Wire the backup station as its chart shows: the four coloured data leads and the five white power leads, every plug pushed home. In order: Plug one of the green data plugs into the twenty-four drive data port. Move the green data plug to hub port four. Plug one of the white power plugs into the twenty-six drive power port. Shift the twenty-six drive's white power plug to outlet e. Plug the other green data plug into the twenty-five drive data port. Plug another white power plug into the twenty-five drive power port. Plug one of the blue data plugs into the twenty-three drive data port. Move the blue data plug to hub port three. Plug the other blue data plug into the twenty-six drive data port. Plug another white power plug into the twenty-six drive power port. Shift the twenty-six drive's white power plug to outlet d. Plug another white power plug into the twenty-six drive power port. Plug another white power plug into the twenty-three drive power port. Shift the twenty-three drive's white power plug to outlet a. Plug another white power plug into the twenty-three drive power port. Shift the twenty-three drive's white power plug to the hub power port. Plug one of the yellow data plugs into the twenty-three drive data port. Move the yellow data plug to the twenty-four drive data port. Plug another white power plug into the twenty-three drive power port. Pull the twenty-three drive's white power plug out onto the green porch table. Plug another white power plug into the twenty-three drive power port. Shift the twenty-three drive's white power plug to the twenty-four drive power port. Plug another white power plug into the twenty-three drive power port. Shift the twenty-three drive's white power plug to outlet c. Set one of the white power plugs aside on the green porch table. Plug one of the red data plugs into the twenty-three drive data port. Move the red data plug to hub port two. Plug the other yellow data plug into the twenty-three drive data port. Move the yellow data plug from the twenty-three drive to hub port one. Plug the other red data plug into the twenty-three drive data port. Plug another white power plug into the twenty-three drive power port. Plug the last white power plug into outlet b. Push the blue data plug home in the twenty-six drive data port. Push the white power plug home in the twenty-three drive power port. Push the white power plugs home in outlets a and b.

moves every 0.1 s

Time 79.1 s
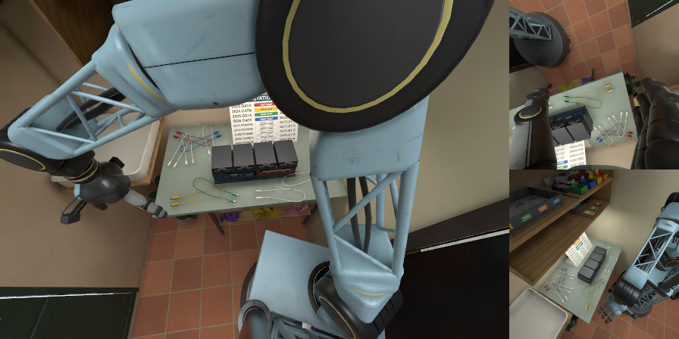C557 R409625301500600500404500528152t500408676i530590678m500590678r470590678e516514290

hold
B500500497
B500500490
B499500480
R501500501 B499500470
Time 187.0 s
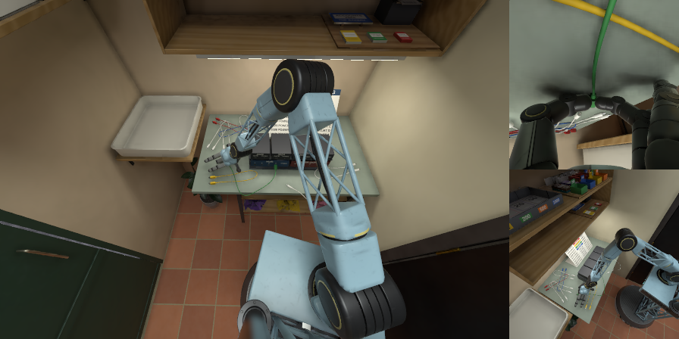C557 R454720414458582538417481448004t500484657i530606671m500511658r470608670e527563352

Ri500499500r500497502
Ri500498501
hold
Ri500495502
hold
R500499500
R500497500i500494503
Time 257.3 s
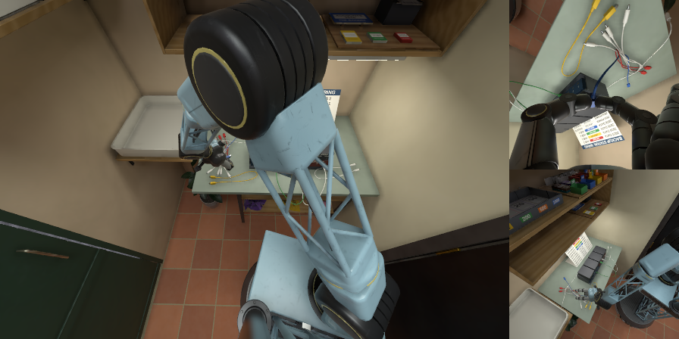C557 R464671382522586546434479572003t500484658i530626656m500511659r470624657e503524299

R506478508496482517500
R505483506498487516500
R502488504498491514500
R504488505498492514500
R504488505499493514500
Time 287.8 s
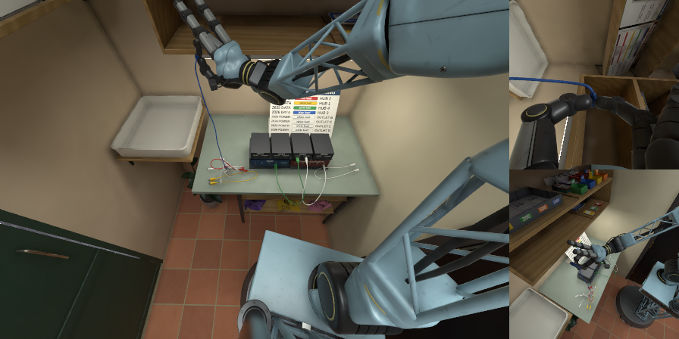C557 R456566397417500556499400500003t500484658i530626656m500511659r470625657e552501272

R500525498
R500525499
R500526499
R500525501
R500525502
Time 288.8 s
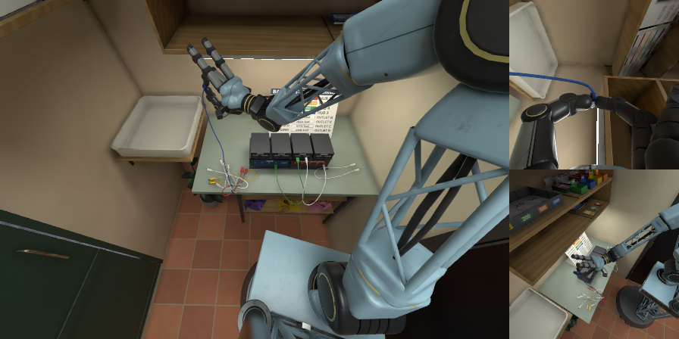C557 R456590398417501556499400500003t500484658i530626656m500511659r470625657e551506289

R500510501
R501506501
hold
hold
R500499499
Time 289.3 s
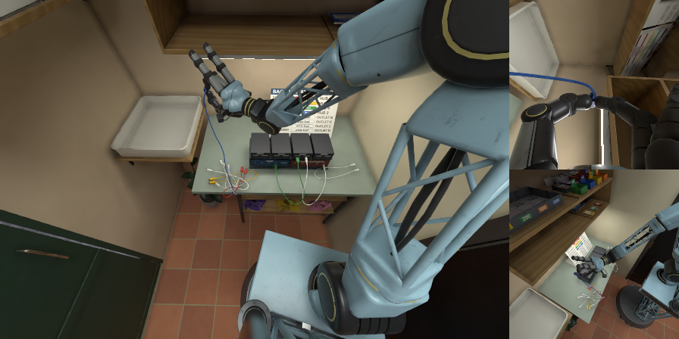C557 R456593398417501556499400500003t500484658i530626656m500511659r470625657e551507292

hold
hold
hold
R500500499
R501502495
R502504489
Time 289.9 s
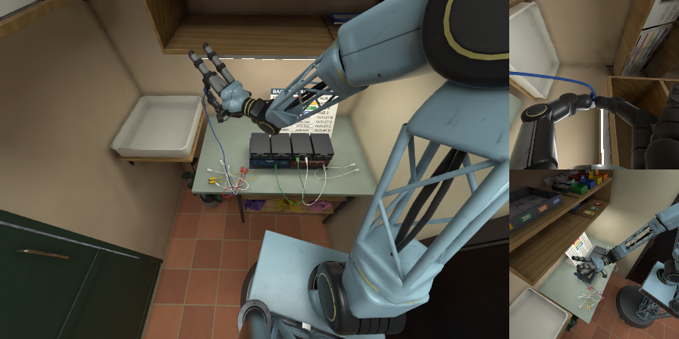C557 R456593397417501556499400500003t500484658i530626656m500511659r470625657e551507291

R504507483
R505508479
R505511476500499500500
R505511475500497501500
R505510479500490501500
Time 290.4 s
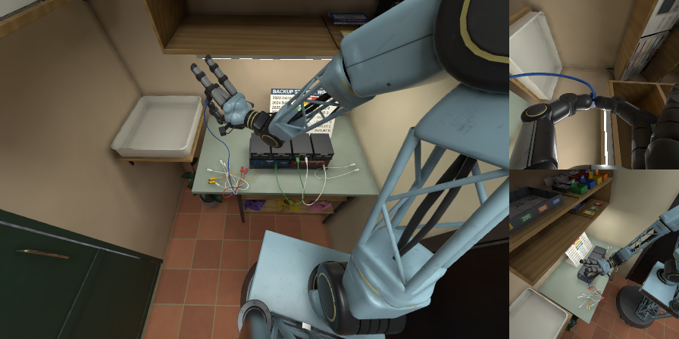C557 R458598387416500555500400500003t500484658i530626656m500511659r470625657e551506288

R505507484500483500500
R506507487500479500500
R506506486500477500500
R507506485500476500500e508511526
R507506485500475500500
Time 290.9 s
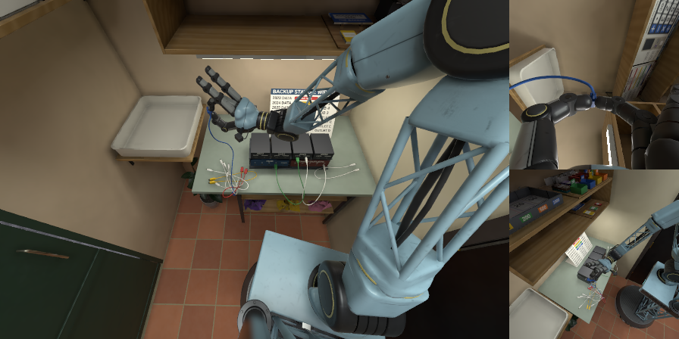C557 R460601378403500524500400500003t500484658i530626656m500511659r470625657e556509297

R506506485500474500500
R506505485500475500500
R506505485500475500500
R506504484500475500500
R506504485500474500500
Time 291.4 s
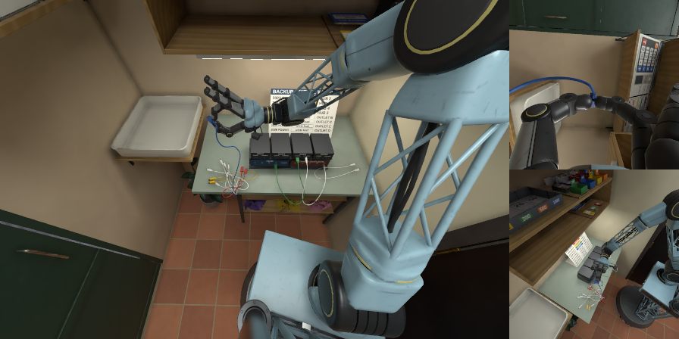C557 R463604368402501482500400499003t500484658i530626656m500511658r470625657e558516311

R506503484500475500500
R506503485499476500500
R505502486499478500500
R504502488500481500500
R503502490500484500500
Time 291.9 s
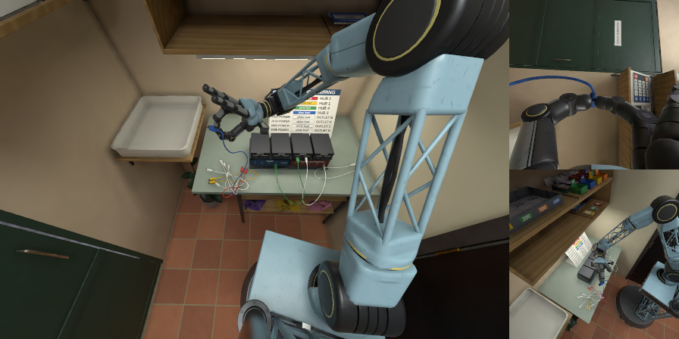C557 R466605360416500446500400500003t500484658i530626656m500511659r470625657e557524322

R502501491500487500500
R502501494500490500500
R501501497500494500500
R501500499500497500500
hold
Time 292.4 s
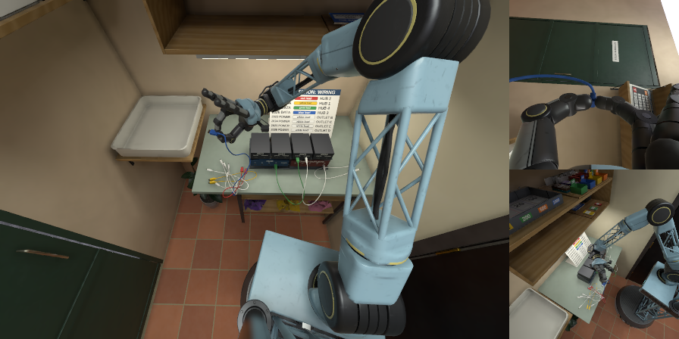C557 R467605357424501434500400499003t500484658i530626656m500511659r470625657e556527326

hold
hold
hold
R509508497500503500500
R519517495499506500500
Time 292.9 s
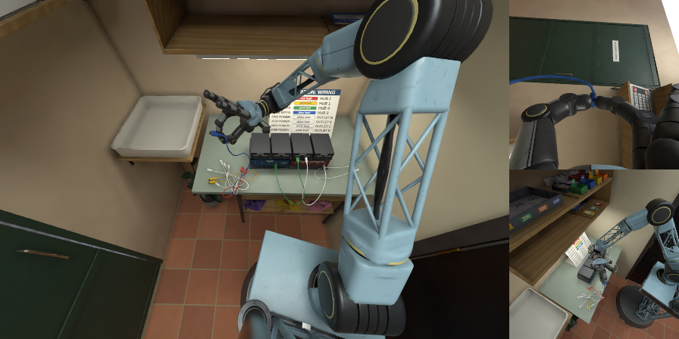C557 R469608356423501436500400499003t500484658i530626656m500511659r470625657e556527326

R530526493499512501500
R536532493499517501500
R542539492499521500500
R545544492498523499500
R543549495498524499500
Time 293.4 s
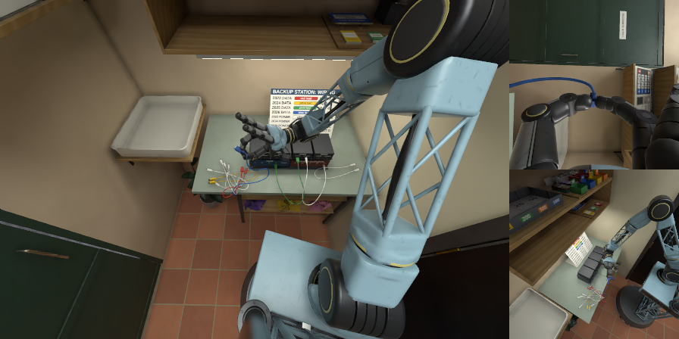C557 R488626354406498466501400502003t500484658i530626656m500511659r470625657e567526324

R539552498498524499500
R535555501499524499500
R532557503499523499500
R528558506500522498500
R524558509500521498500
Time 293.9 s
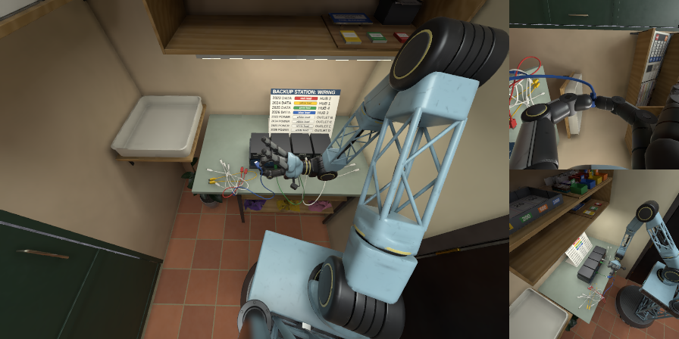C557 R505655356400498507502400503003t500484658i530626656m500511659r470625657e584541336

R518557514500520498500e523548532
R511556519500519498500e517552532
R498551529500519498500e510551530
R486545536501520498500e502549528
R479538540501519498500e493543525
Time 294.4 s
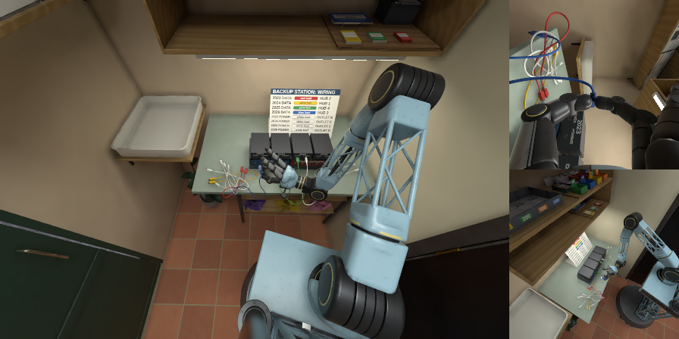C557 R506682371408499539501400502003t500484658i530626656m500511659r470625657e592567353

R478533540501518498500e487538522
R483527537501515499500
R489523533501512499500
R495519528
R498514522500503500500
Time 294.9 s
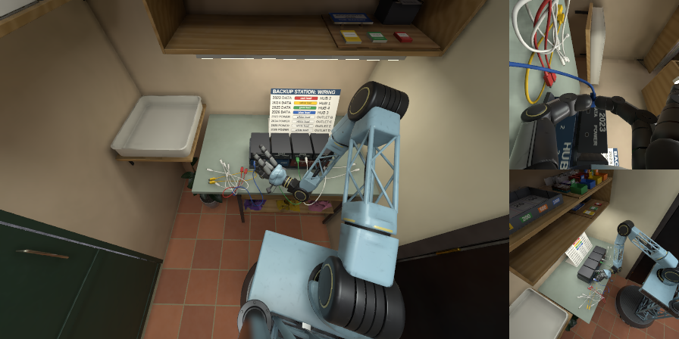C557 R500694387417500556500400500003t500484658i530626656m500511659r470625657e588584361

R499508514
hold
hold
hold
hold
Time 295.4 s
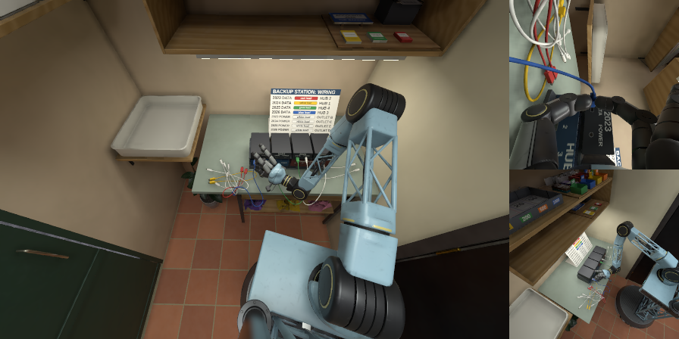C557 R500696390417500556501400500003t500484658i530626656m500511659r470625657e588586362

R502500504502498502500
R503500507503496504500
R504501506502497504500
hold
R500499500
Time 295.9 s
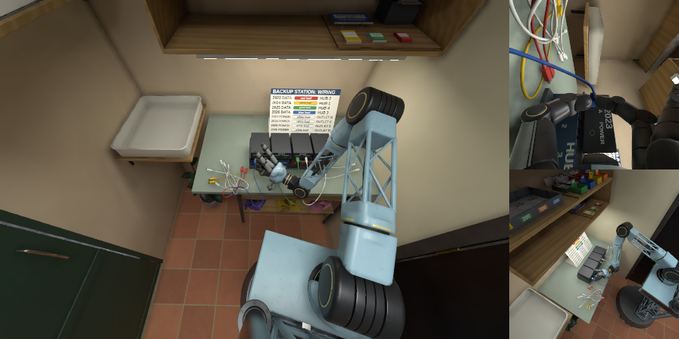C557 R501696392415495553505400498003t500484658i530626656m500511659r470625657e589589363

hold
hold
hold
R501500502499499499500
R501500504497499498500
R501500505
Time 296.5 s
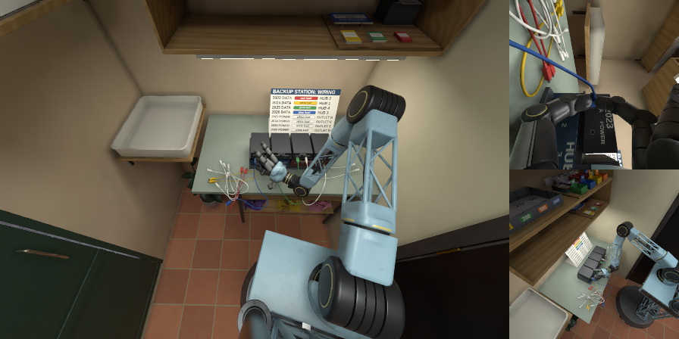C557 R501696393415497553503400500003t500484658i530626656m500511659r470625657e589587362

R500500504
R500500506
R500500506
R500501506
hold
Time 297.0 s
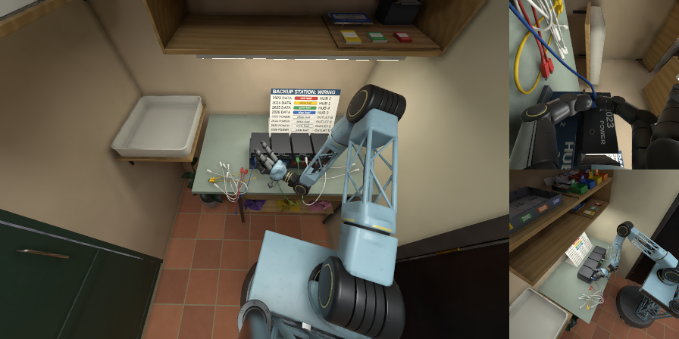C557 R501696395415497552503400500003t500485658i530626656m500511659r470625657e588586362

hold
R500501503
hold
hold
hold
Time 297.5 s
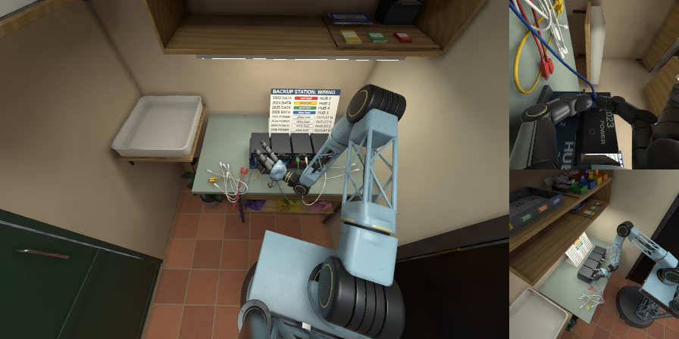C557 R501696395415497552503400500003t500485658i530626656m500511659r470625657e588586362

hold
hold
hold
hold
hold
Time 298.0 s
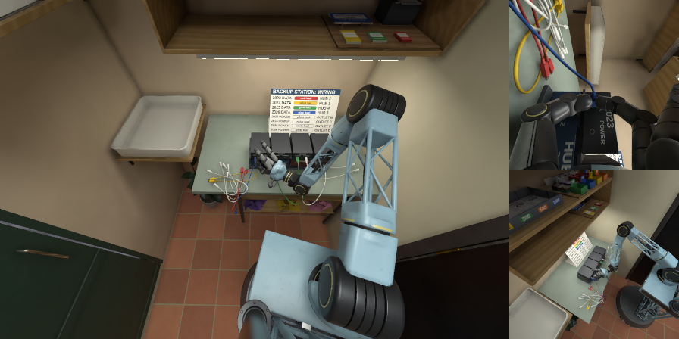C557 R501696395415497552503400500003t500485658i530626656m500511659r470625657e588586362

hold
hold
hold
hold
hold
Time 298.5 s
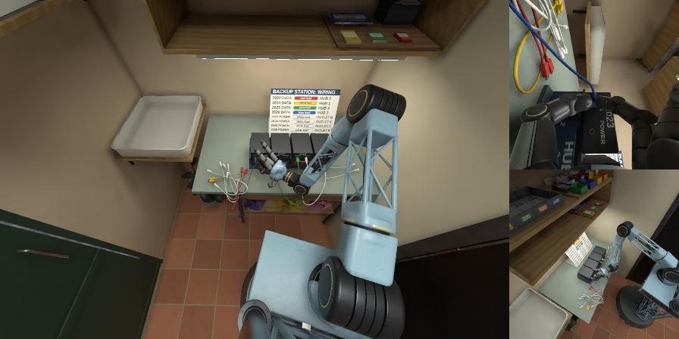C557 R501696395415497552503400500003t500485658i530626656m500511659r470625657e588586362

hold
hold
hold
hold
hold
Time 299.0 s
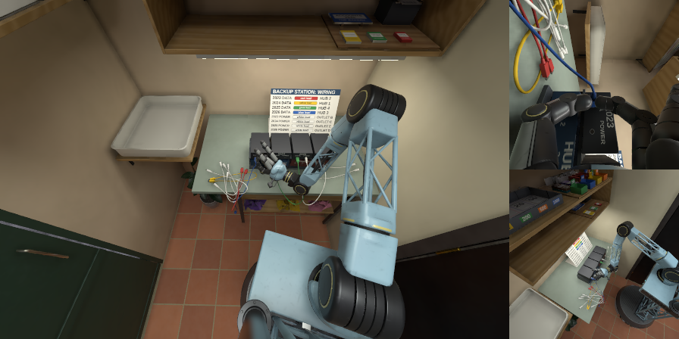C557 R501696395415497552503400500003t500485658i530626656m500511659r470625657e588586362

hold
hold
hold
hold
hold
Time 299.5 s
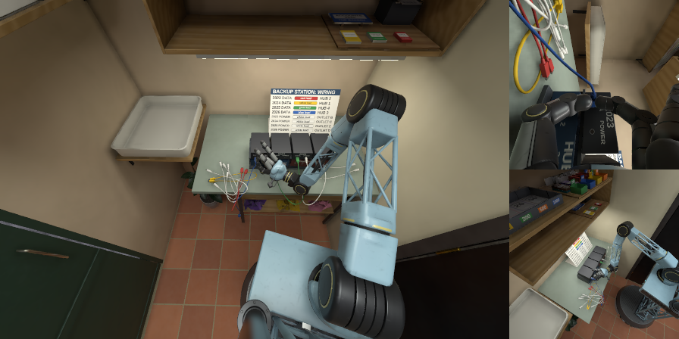C557 R501696395415497552503400500003t500485658i530626656m500511659r470625657e588586362

hold
hold
hold
hold
hold
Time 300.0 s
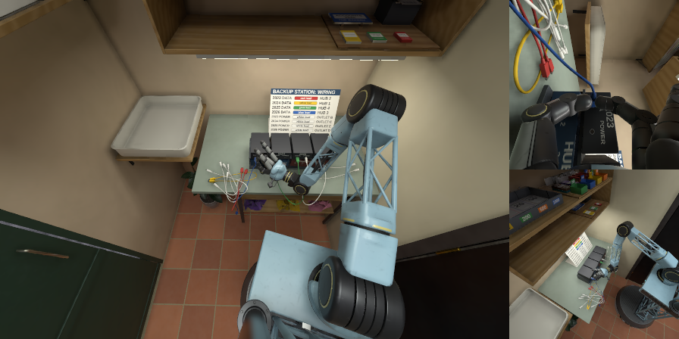C557 R501696395415497552503400500003t500485658i530626656m500511659r470625657e588586362

hold
hold
hold
hold
R500501504
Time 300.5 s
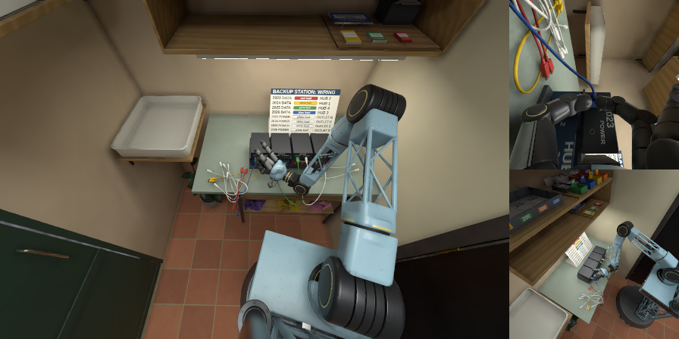C557 R501696395415497552503400500003t500485658i530626656m500511659r470625657e588586362

R500501506
R500501507
R500501509
R500501510
R500501509
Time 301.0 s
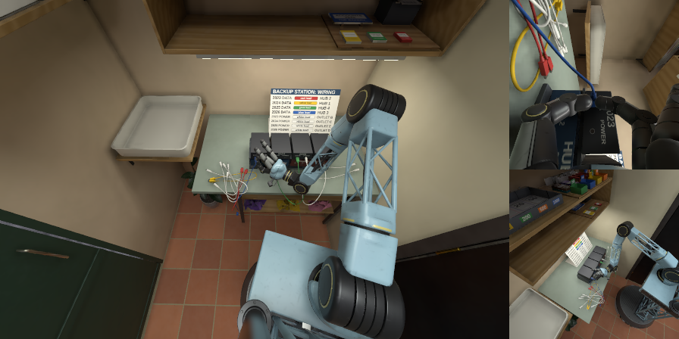C557 R501696397415497552503400500004t500485657i530626656m500511659r470625657e588586362

R500501510
R500501512
R500501513
hold
R501500511
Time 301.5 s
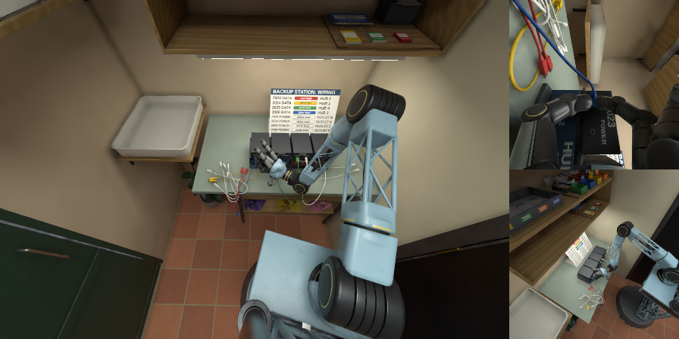C557 R501696398415497553503400501004t500485657i530626656m500511658r470625657e588587363

R501500507
R501500504
R501500501
R501500500
R501500500500499500500
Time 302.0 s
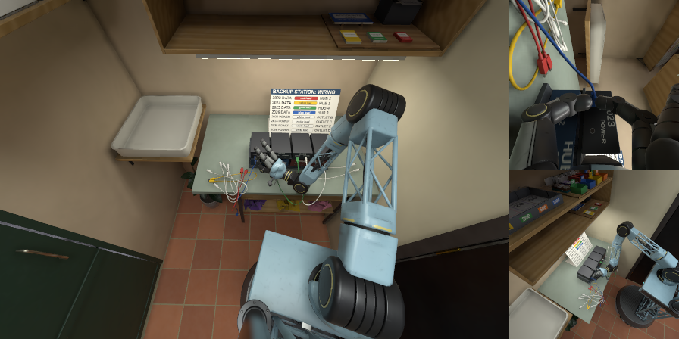C557 R501696397415497553503400500003t500485657i530626656m500511659r470625657e588586362

hold
hold
hold
hold
Rt500510494m500484491r500501499
